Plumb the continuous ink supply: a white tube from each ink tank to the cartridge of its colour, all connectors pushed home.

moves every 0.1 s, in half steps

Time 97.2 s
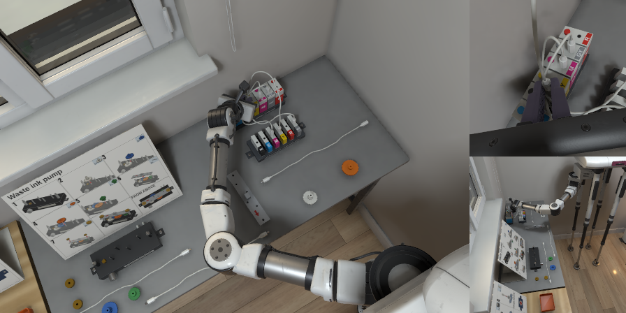C568 R487782413528568568593499463011e476738283

R490498505
R497494503
R504488501
R514484501
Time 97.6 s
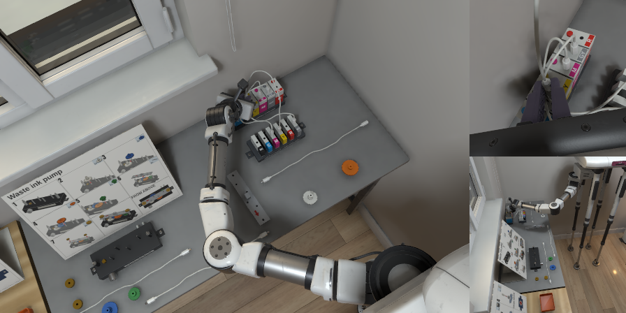C568 R486780414528568568593499463011e476737284

R521484502
R521490502
R516494502
R509496504
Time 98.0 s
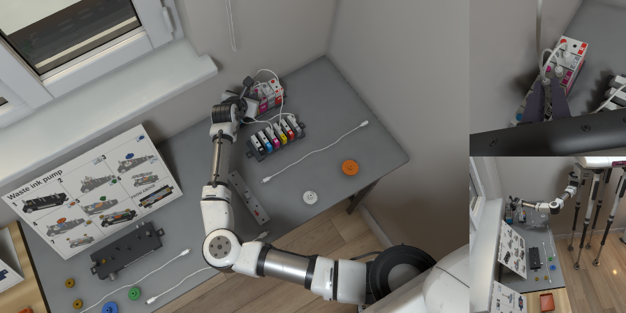C568 R490778414528568568593499463011e475735284

R504498501
hold
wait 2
R499508502
R499514502
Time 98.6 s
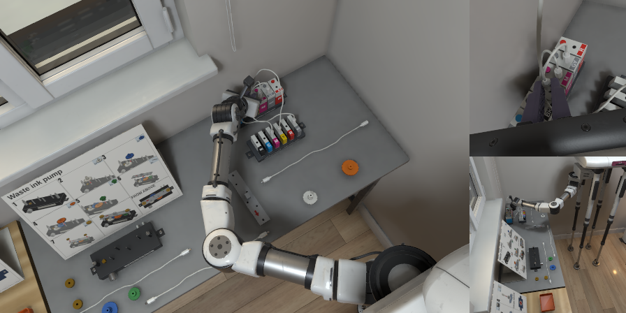C568 R490779414528568568593499463011e476736284

R501518503502500501500
R500518500
R500518500
R498516499
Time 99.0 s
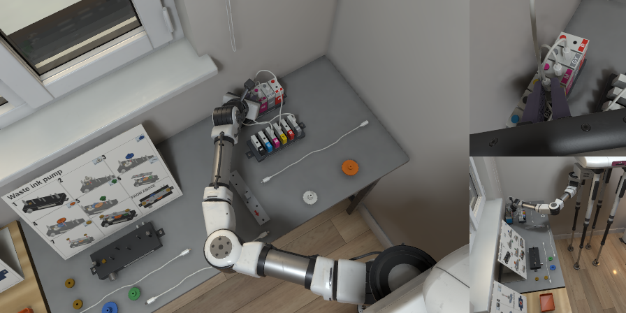C568 R491782415527568568593500463011e476738284

R500516500e500500504
R501520498498500499500
R501522498496500500500
R501526498
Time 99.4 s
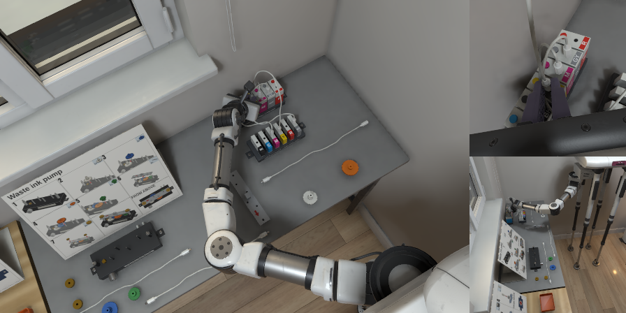C568 R490784415527567569593500463011e476738284

R501524498
hold
R501508498
R502502501498500499500
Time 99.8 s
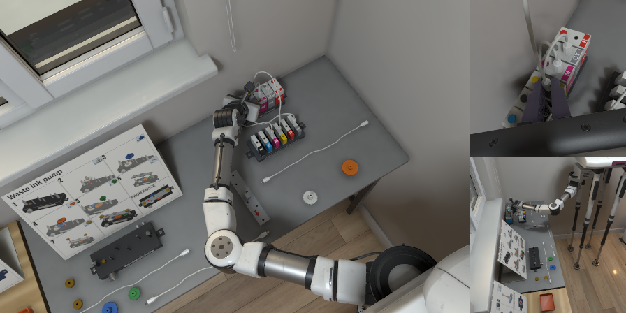C568 R490785415527567569593500463011e476739284

hold
hold
R500500500500500500510
R500500500500500500508
hold
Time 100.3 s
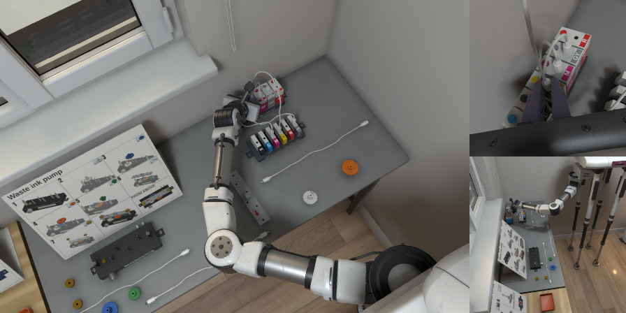C568 R490785415527568569593500464013e476739284

hold
R500502500
hold
R499500497
R498498493
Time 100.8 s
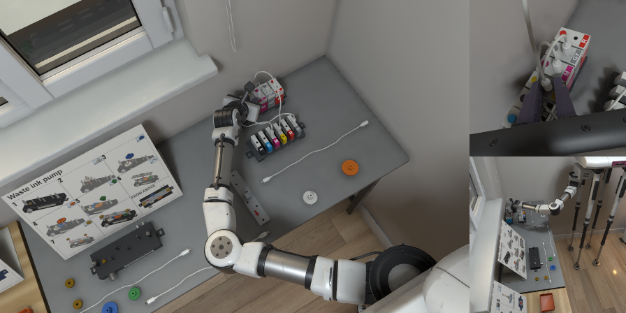C568 R490785414527567569593500464019e476739284

R495490485
R490482477498502499500
R482472463496504500500
R475466449490504505500
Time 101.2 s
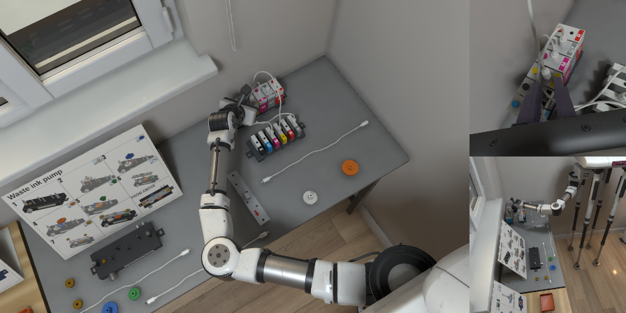C568 R487780408528569567593499462019e475737279

R468462438484508507500e486452464
R462462427479512511500
R462462421473514513500
R472462418471514514500
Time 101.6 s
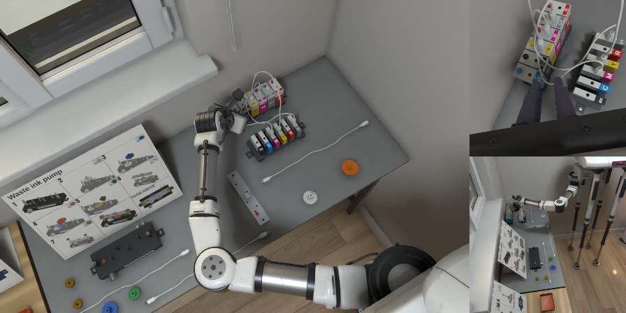C568 R480773392526581552589500455019e472726272

R490466417468516515500
R513470417467516517500e499428480
R536474420469516518500e502426484
R552476422471516519500e506426485
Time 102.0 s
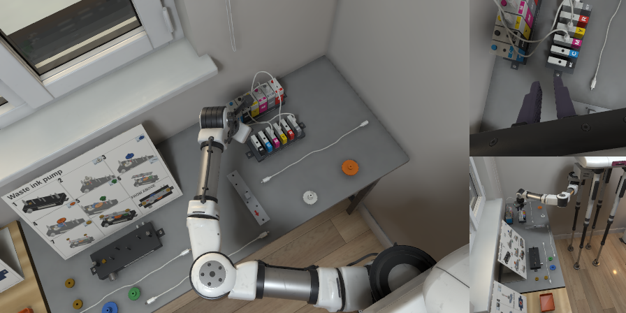C568 R485766375520593530583500445019e472712267

R561478421471516519500e509430488
R566476420472516521500e512430492
R566476420472516521500e514432497
R565476422472516521500e516434502
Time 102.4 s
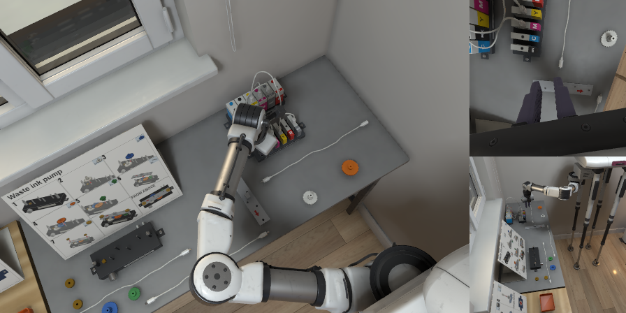C568 R498762358507599509577501436019e474698265

R563482426472514521500e513454510
R561488432474514522500e510474519
R553502448475516525500e505492536
R540524470475516525500e503510563
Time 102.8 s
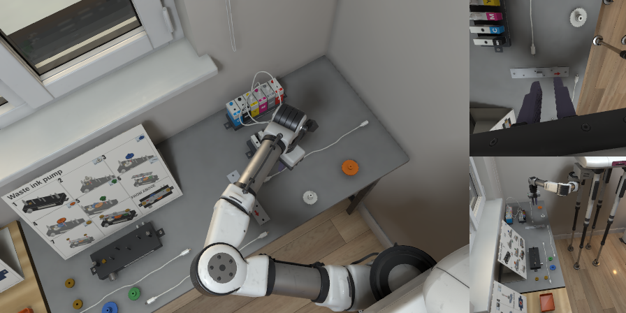C568 R510761345489599491569501427019e477691268

R527550498475516525500e505522590
R515574523477516525500
R507586537478516528500
R503590542480516529500e539520625
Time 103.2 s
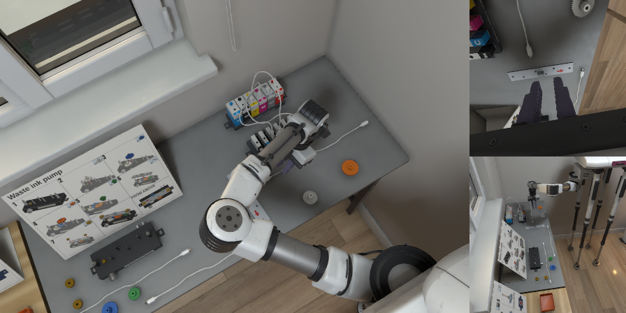C568 R513774349472594478561500421019e479696290

R501590541483514528500e546522617
R499588540485514526500e545538604
R498578533487512523500e540546584
R498562523491510518500e530542559
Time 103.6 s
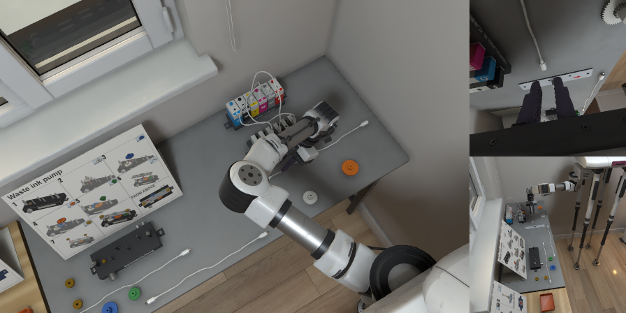C568 R512793357453583471553500415019e488703312

R495542513494506510500e520528536
R494524504498504506500
R496512500
hold
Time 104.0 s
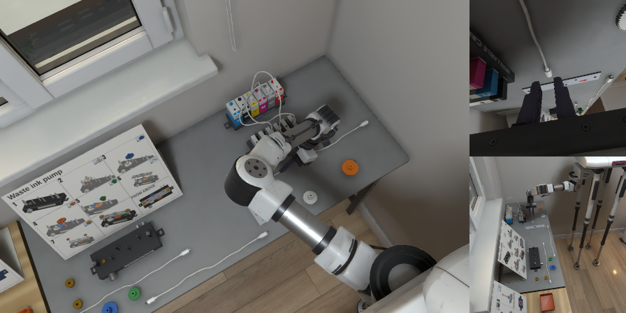C568 R511799358447579470550501414019e491707317

hold
hold
R496504499
R489510496
R480520490
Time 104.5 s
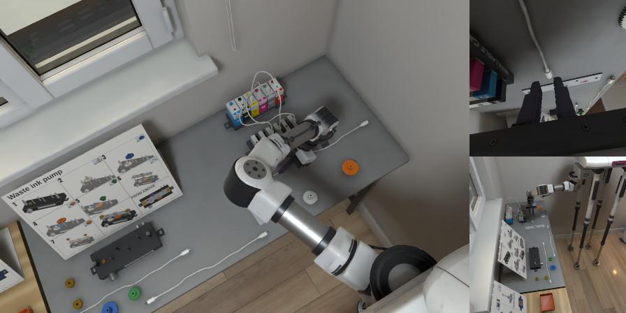C568 R510801358447580470550501414019e490708317

R474528485498500499500
R469536481
R468538483
R474534485
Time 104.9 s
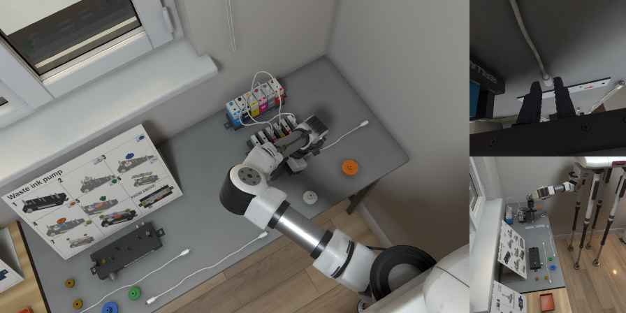C568 R504808354448580469550500414019e487712313

R480526490
R486518492
R491510494
hold
hold
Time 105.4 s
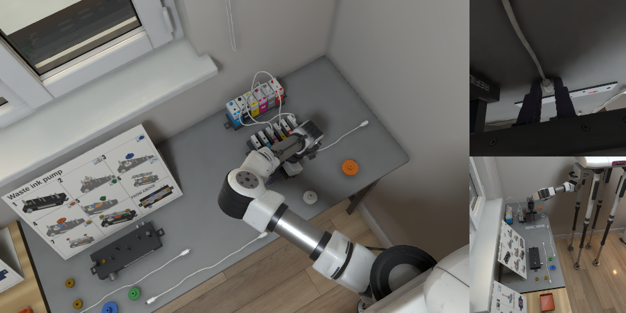C568 R501811353448580470550500414019e486714312

R498504499500500500481
hold
hold
hold
hold
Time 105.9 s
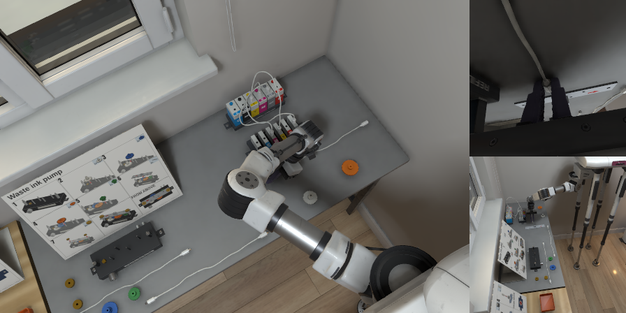C568 R501811353448580470550500413011e486714312

hold
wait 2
R498496499501498496500e498490495
R498488499504494495500
R503474499506488490500
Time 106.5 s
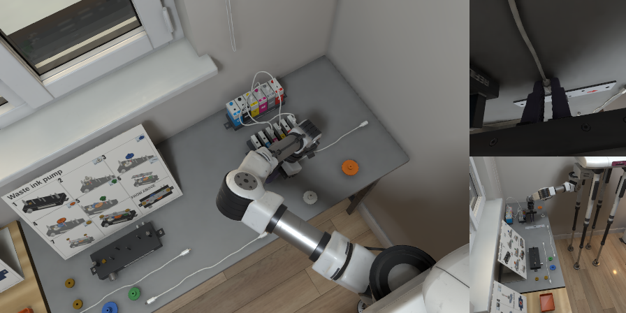C568 R501810353451582470553500415011e485712310

R508460497508482484500
R514452492512478481500
R520448488516474481500
R523446485517474479500e477470439
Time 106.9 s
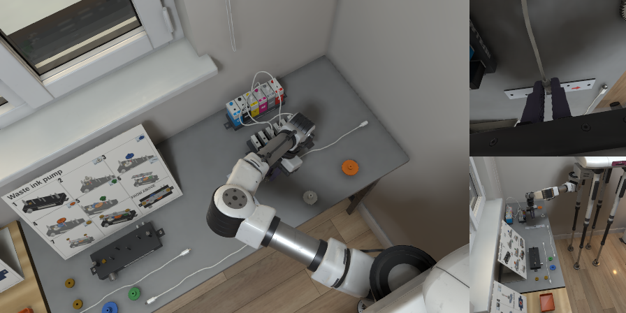C568 R504799351467590472566500425011e481708300

R526446484517474479500
R526446482519472479500
R526448484520472482500
R526448484520472482500
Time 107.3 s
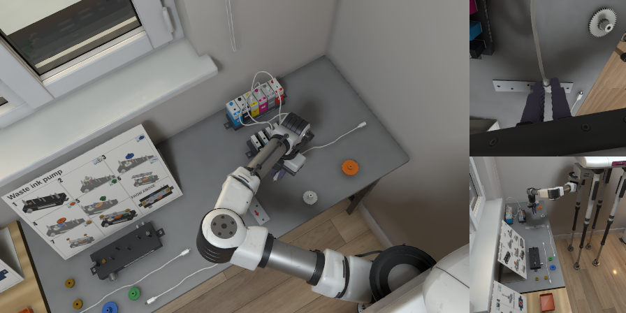C568 R510787348485597481580500440011e476702286

R526450484520474482500e487486430
R527452491521474485500e490488438
R529456503523474485500e494490448
R532464517524472488500
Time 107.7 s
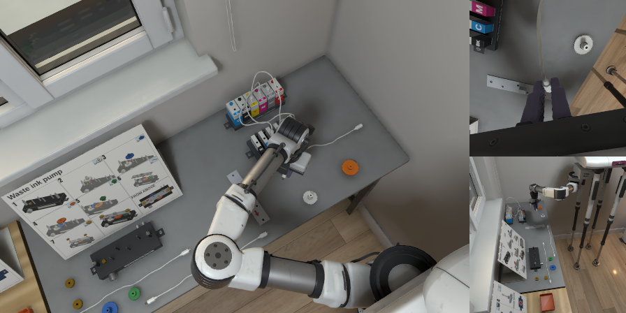C568 R516777347499600495590499456011e474700273

R535468527524472488500
R537470532526474489500
R536472534525474491500
R533478537526474493500
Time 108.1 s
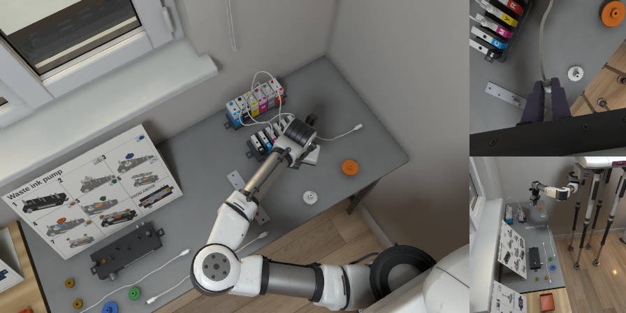C568 R523771354505599514597499475011e474701269

R528484539526474493500e499504497
R517492543528472494500e500506500
R508502546527472496500e499512504
R501512548527474498500e497520507
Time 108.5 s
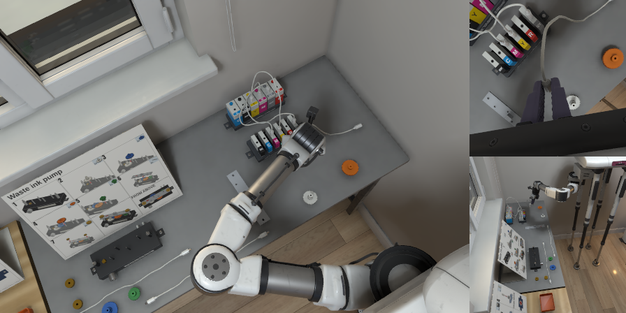C568 R527770363503594534600498495011e474702269

R495516552526474499500
R493518551528474500500
R493520551529472503500
R493520551528472505500
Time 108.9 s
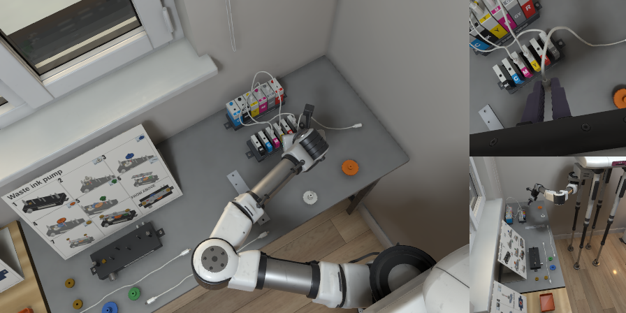C568 R525774374494586551599498515011e473709273

R495518552526474506500
R493520551528474507500
R491522550527472508500e507550548
R488522547526472510500
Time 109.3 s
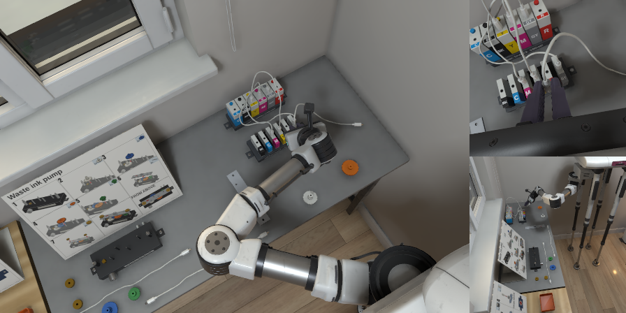C568 R524778383481576563595498532011e474719282

R486522546524474510500
R483524538522476511500
R483526532518480509500
R486528525512488507500e512530524
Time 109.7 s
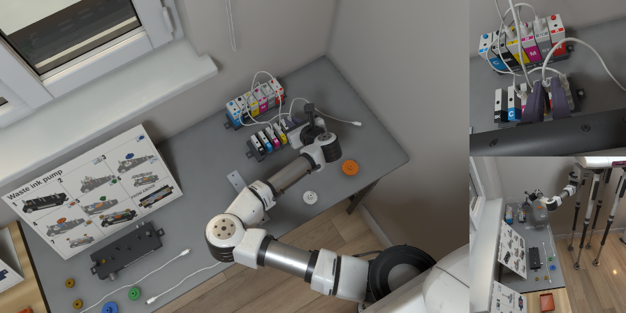C568 R520784393464563569588498548011e476730290

R489526517507492505500e507518516
R494518509
R497512503
R499506502
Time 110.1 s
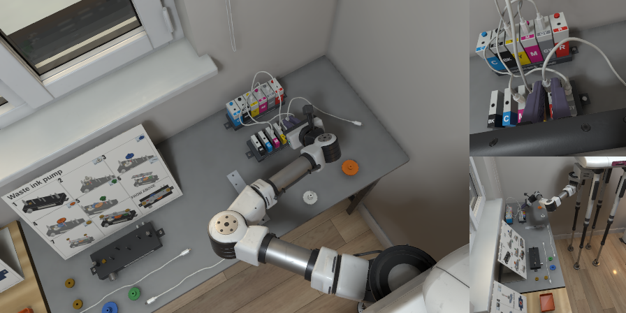C568 R519787395461561569586498551011e478733293

hold
hold
hold
hold
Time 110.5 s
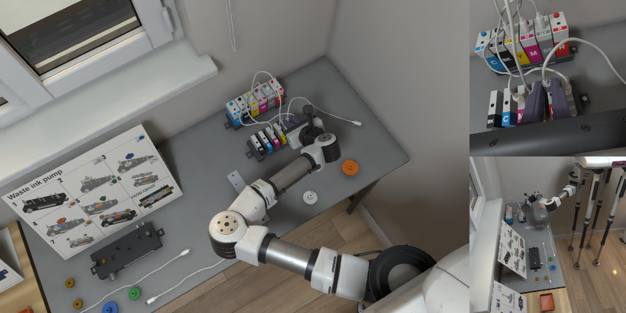C568 R519787395461561569586498550011e478733293

R498510499
R497522501500502500500
R497524501
R500520500
